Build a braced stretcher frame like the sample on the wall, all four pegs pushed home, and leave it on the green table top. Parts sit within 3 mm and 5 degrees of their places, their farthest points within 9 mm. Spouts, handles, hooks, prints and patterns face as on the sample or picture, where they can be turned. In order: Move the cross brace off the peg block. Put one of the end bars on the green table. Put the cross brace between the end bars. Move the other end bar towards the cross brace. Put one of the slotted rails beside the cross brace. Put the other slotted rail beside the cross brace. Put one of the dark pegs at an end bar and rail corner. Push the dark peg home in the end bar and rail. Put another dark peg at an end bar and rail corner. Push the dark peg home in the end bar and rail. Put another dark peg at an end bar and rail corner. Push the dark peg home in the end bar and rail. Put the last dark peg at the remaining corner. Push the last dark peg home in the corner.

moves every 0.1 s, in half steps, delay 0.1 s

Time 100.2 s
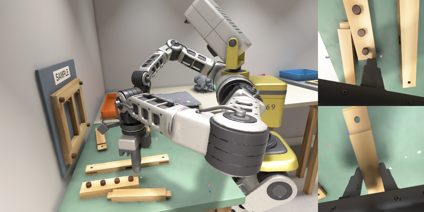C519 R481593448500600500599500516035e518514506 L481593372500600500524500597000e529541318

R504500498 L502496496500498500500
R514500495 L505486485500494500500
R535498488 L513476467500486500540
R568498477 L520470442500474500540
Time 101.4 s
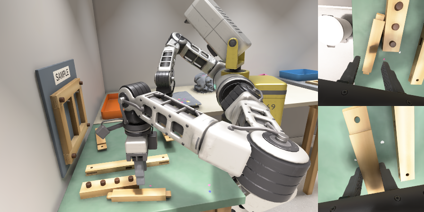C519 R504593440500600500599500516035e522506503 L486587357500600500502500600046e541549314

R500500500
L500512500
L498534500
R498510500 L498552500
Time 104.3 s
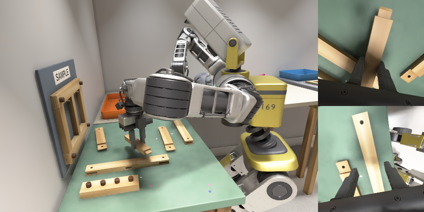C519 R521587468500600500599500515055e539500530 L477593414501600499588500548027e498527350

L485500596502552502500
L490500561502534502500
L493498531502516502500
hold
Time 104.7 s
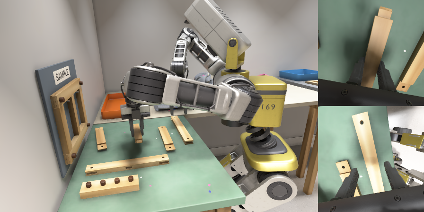C519 R521587468500600500599500515055e539500530 L475593432500600500599500517027e492527363

L500500502
L500500500500500500500
hold
hold
L500524498
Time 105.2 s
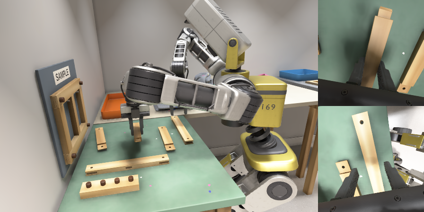C519 R521587468500600500599500515055e539500530 L474593433500600500599500516027e492527363

L498548498
L498550500
L500538502
L500522500
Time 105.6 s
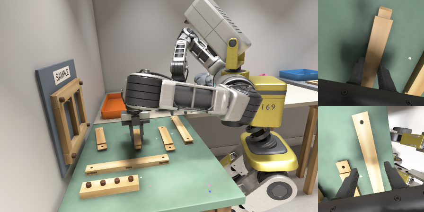C519 R521587468500600500599500515055e539500530 L474603433500600500599500516027e491531364

L500508500500500500517
L500502500
hold
hold
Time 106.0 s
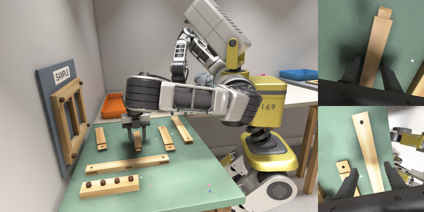C519 R521587468500600500599500515055e539500530 L474604432500600500599500516044e491532364

L500498500
L500492500e502488502
L498480500
L492456503
L480436506498498502540
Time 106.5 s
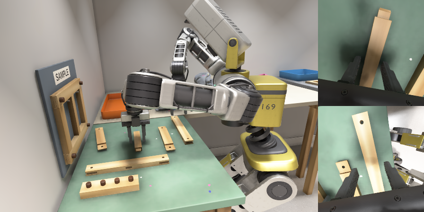C519 R521587468500600500599500515055e539500530 L473599433500600500599500516044e491529364

L451432515498492504540
L420440526499488506528
L399464532499486506500e488492563
L391484535499484508500e486502578
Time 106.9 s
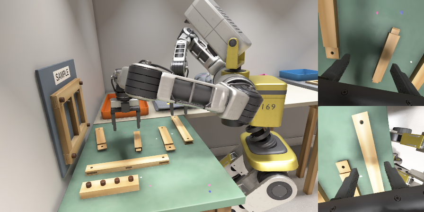C519 R521587468500600500599500515055e539500530 L458586438496600499597504524087e490526373

L393494535497484508500e488512584
L403498532497486508500e490520583
L432500521499490506500e494516563
L463502510498494504500
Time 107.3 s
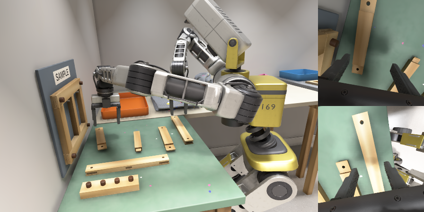C519 R521587468500600500599500515055e539500530 L438585444492600497594508533087e488529390

L484502504
L494502503
hold
hold
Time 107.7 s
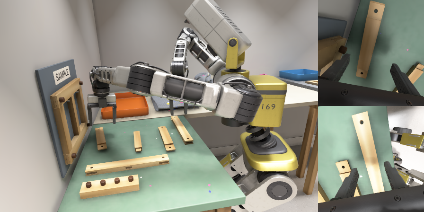C519 R521587468500600500599500515055e539500530 L436585445491600496593510534087e488529392

L510500503500502502500
L521500506500504504460
L531500509499510506460
L527500509497516506460
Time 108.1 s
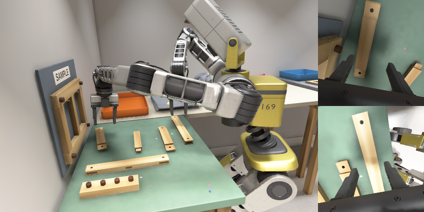C519 R521587468500600500599500515055e539500530 L440586446488599496594512530046e488528389

L488504503497520508461
L449514497499520510500
L441528496499514508500
L453536497498510504500
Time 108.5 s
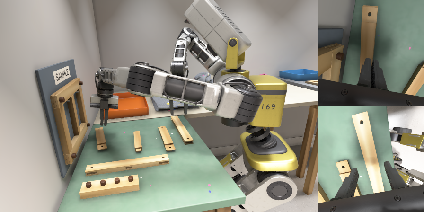C519 R521587468500600500599500515055e539500530 L433589446481598497597519517005e488531391

L474530499
L492518499
L500508500
hold
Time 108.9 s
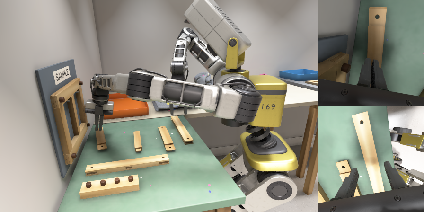C519 R521587468500600500599500515055e539500530 L430593446481598497597519515005e487534393

L500500500
hold
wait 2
L510484503502490496500
L521468506503478490540e505482512
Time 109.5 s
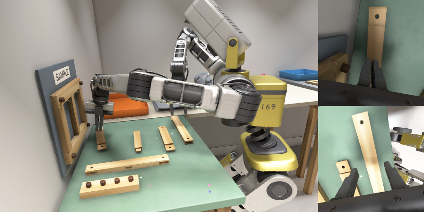C519 R521587468500600500599500515055e539500530 L431592446482598497597518518005e487534393

L525462510503474488540e508480515
L523468508503476488540e505484514
L515482505501486492540
L504494502500494498530
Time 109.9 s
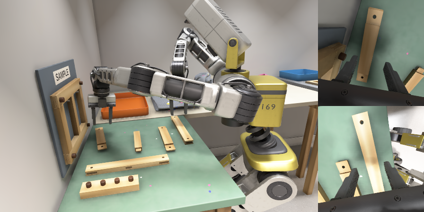C519 R521587468500600500599500515055e539500530 L435585447491599496594510534084e488530395

hold
hold
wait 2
L505524487
L510548475
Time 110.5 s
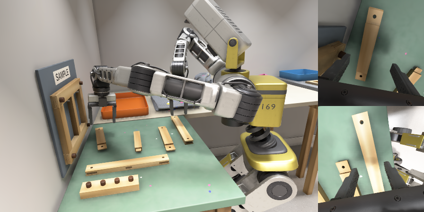C519 R521587468500600500599500515055e539500530 L435586447490599496593510534086e488531394

L510562475
L507562485
L503550494
L502534498
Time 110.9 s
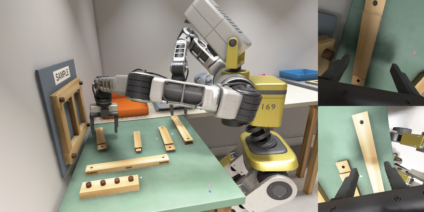C519 R521587468500600500599500515055e539500530 L437597443490599496593510534086e487535389

L500516500
L500506500
hold
L500500500502502500460
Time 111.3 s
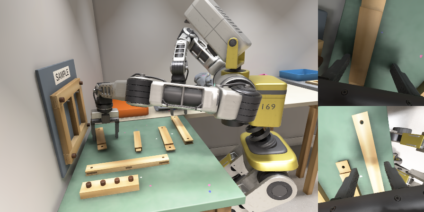C519 R521587468500600500599500515055e539500530 L437602443491599496593510534086e486537389

L498500500502502500460
L500500500500500500460
L500500502500500500460
L500500500500500500490
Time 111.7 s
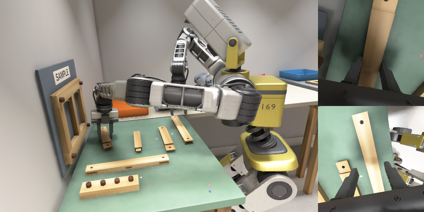C519 R521587468500600500599500515055e539500530 L437602443490599497594510534036e486537388

L500500500500500500490
L500498500500500500490
L500490500
L502478496
L506460481500506498500e504474481
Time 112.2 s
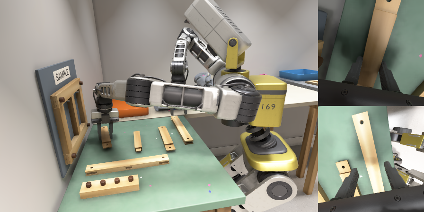C519 R521587468500600500599500515055e539500530 L437601443491600497594510534036e486537388

L515450464501512494500e508468459
L526460439503520490500e509476431
L531478425503524486500e514486418
L526492439503520488500
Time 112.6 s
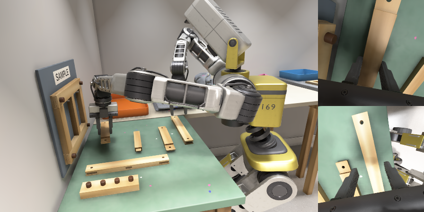C519 R521587468500600500599500515055e539500530 L441592433495600499597505523036e488531375

L517498464501512494500
L507500485
hold
L500500500
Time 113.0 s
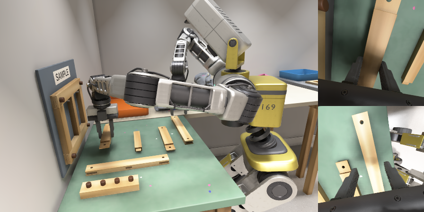C519 R521587468500600500599500515055e539500530 L444591426500600500599500516036e489531370

hold
R500504500
R500524502
R500546502 L500504500
R502560502 L500524496
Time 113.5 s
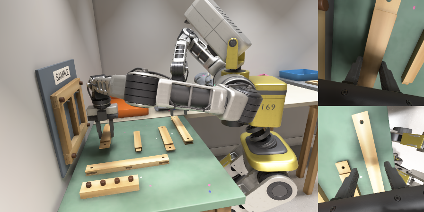C519 R521590468500600500599500515055e537502529 L444592426499600500599501516036e489531370

R500560500 L499546494500500498500
R500548500 L500550496
R500534500 L500538500
R500518500 L500520500
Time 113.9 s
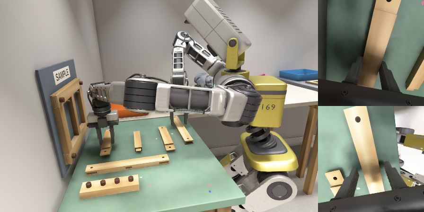C519 R521602468500600500599500515055e531505526 L444600425501600500599500516036e488536369

R500506500500500500460 L500508500500500500517
R500500500500500500460 L500502500
R500500500500500500460
R500500500500500500490
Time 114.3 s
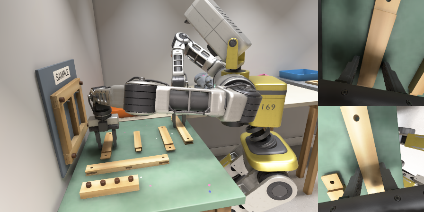C519 R521603468500600500599500515035e530506525 L444602425500600500599500516053e488536369

R500498500500500500490 L500498500
R500490500500500500490e508490501 L500490500
R498478500500498500500e513488505 L502478500
R484462500500488500500e516492517 L506454495500506502500
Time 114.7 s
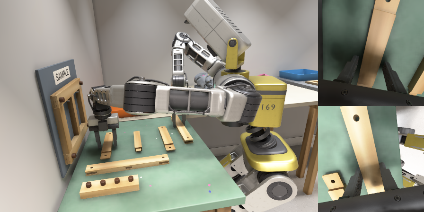C519 R521602468500600500599500516035e531505525 L444601425500600500599500516053e488536369

R466450499498476500500e514500523 L511436489500516500500
R440458500500454500500e498516518 L527438473500538500500
R416478500500436500500e479532508 L544454459500560500500
R401492498500428500500e468542499 L553476448500572500500
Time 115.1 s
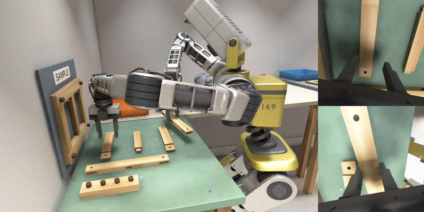C519 R509593468500600500589500546035e531508529 L450588420500600500599500488053e492530361

R399498498500424502500e463544492 L557492446500576498500
R400500500500422502500e462544486 L557498446500578498500
R400500500500422500500e464542479 L559500446500580500500
R399502498500422500500e463542472 L559500446500580500500
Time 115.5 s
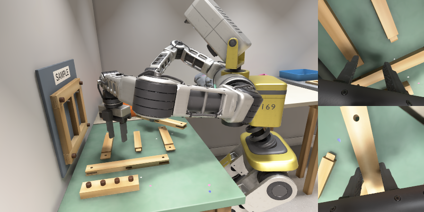C519 R489593468501600500555500583035e525515528 L461587409500600500581500441053e498530349

R399500498500424502500e464540465 L557500446500578498500
R403500500500426502500e468538463 L555500448498574498500
R413500499500432502500 L552500453498568500500
R441500498500452502500 L535500466500548500500
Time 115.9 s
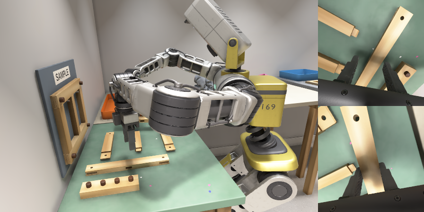C519 R466593468501600500496500600035e516526518 L475587397499600500530500405053e509534333

R468500499500474502500 L520502480500526498500
R486500501 L509502493500512498500
L502500500
R500498498500498500500
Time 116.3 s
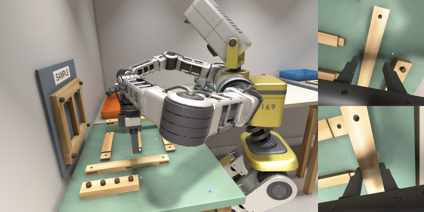C519 R462593468500600500485500599035e514528516 L478587394500600500517500402053e512535330

hold
hold
L500524500
L500548500
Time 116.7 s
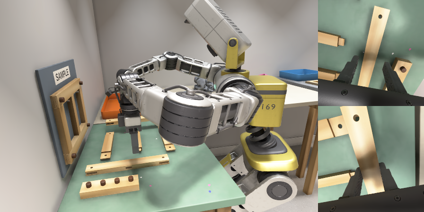C519 R462593468500600500484500599035e514528516 L477589394500600500518500402053e511536331

L500562498e498512500
L500562498
L500548500
L500532500
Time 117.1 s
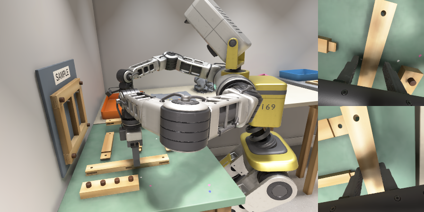C519 R462593468500600500484500599035e514528516 L477601394500600500518500402053e511539330

L500516500
L500508500500500500460
L500502500500500500460
L500500500500500500465
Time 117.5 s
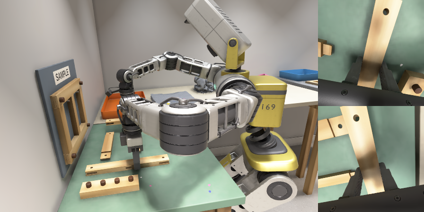C519 R462593468500600500484500599035e514528516 L477603394500600500518500402035e511540331

hold
L500498500
L500490500
L500480500
L500462500500496500500
L498450500500490500500
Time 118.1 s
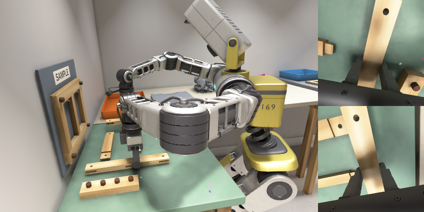C519 R462593468500600500484500599035e514528516 L477600394500600500518500402035e511539330

L496458502500472500500
L496476504500452500500
L497490506500436500500
L497498506500428500500e495488509
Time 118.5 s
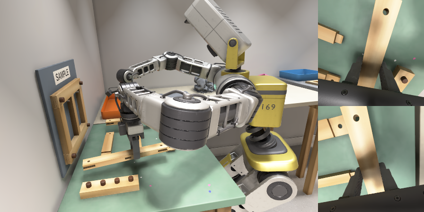C519 R462593468500600500484500599035e514528516 L477593395500600500544500410035e511537331

L496500504500426500500
L494500505500426500500
L497500506500426500500
L497500506500426500500
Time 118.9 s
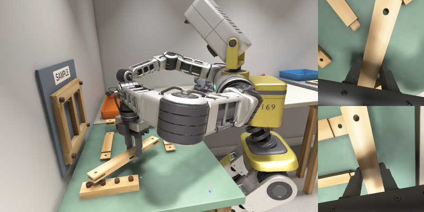C519 R462593468500600500484500599035e514528516 L476593396500600500585500447035e510536332

L495500507500424500500e495494507
L494500505500424500500
L497498506498426500500
L497498506500426500500e495490509
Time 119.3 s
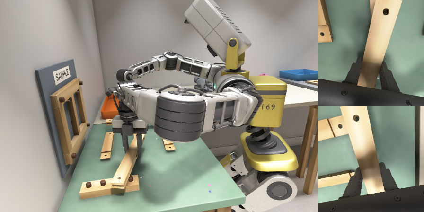C519 R462593468500600500484500599035e514528516 L475593397500600500600500501035e509535334

L495500507500424500500
L494500505500424500500
L496500504500426500500
L497498506500426500500
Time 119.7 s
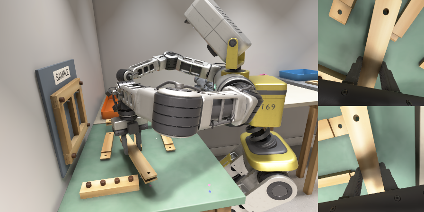C519 R462593468500600500484500599035e514528516 L474593398500600500584500555035e508534335

L497498506500424500500e497490506
L497500506500424500500
L494500505500426500500
L494500505500426500500
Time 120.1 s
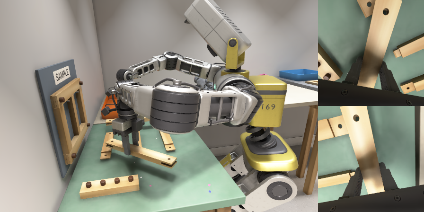C519 R462593468500600500484500599035e514528516 L473593400500600500547500588035e507532336

L497500506500428500500e497490506
L497500506500436500500
L496498502500456500500
L498500500500476500500
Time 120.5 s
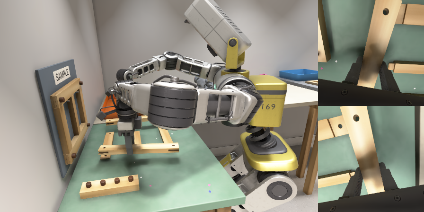C519 R462593468500600500484500599035e514528516 L472593401500600500492500600035e506531338

L500500500500490500500
hold
hold
R500518500 L500518502
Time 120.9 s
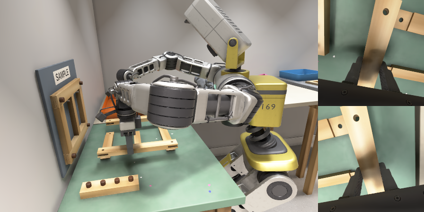C519 R462593468500600500484500599035e514528516 L472593401500600500485500599035e506531338

R500536498500502500500 L500536502
R498546498 L500544502
R500542500 L500540500
R500528500 L500528500
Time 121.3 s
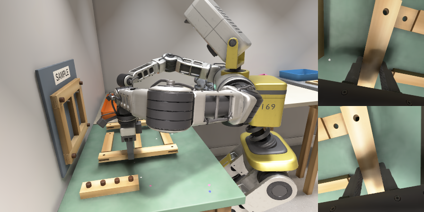C519 R461599467500600500485500599035e513531516 L472599401500600500485500599035e505533338

R500514500 L500514500500498500500
R502504496 L500504504
R501500492 L499500510
R503500486 L497500514
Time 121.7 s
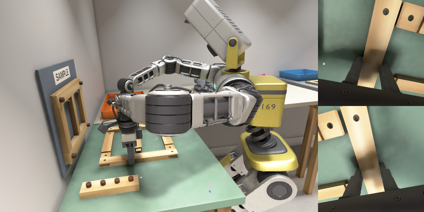C519 R462603467500600500485500599035e513533515 L472603402500600500484500599035e504535339

R502500482 L498500518e491492513
R504500476 L496500522e488490519
R507500465 L495500533
R508500461 L495500535
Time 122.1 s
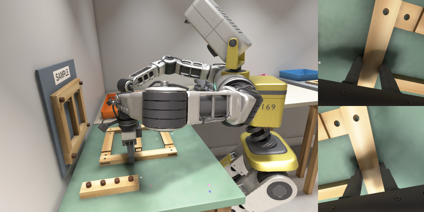C519 R462603465500600501485499599035e512533513 L471603404500600499484501599035e502534342

R505500469 L497500530504500500500
R505500467496500498500 L495500533504500500500
R505500467496500498500 L495500533506500501500
R507500465494500499500 L495500533506500501500
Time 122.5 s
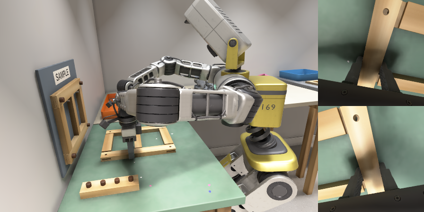C519 R463603457500600500484500599035e511534509 L470603412500600500485500599035e498533347

R508500457490500499500e499498486 L494500539510500501500
R510500455 L494500541
hold
hold
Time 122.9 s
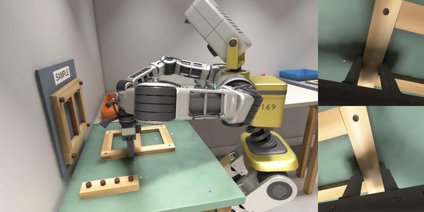C519 R462603457500600501485499599035e511533508 L470603412500600499484502599036e497533348

R507500471492500499500 L498498522510500501500
R503500490494500499500 L499500508506500501500
R502500496496500500500 L500500504504500502500
R500500500498500500517 L500500502502500502517
hold
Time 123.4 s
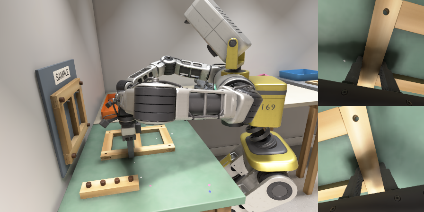C519 R463603457500600501485499599035e511533508 L470603412500600499484501599035e498533348

L500500500
L500500498502500500500
L500498498
R498494502 L500490498
